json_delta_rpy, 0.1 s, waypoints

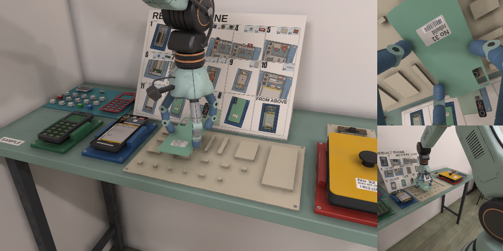R 504 -92 57, 1 -1 -100, 83 56 0, 78, tips 0 -47 146, 42 25 147, -40 21 146. Camera -39 -345 397, 79 38 -48, 42 -91 -2

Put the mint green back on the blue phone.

{"arm": {"position": {"x": -8.7, "y": 99.0, "z": 0.4}, "rotation": {"roll": 0.4, "pitch": 0.1, "yaw": 0.0}, "grip": 0.45, "thumb": {"thumb_x": 0.0, "thumb_y": 2.2, "thumb_z": 0.2}, "index": {"index_x": -6.0, "index_y": -4.2, "index_z": -0.5}, "middle": {"middle_x": 2.4, "middle_y": 0.3, "middle_z": -0.4}}}
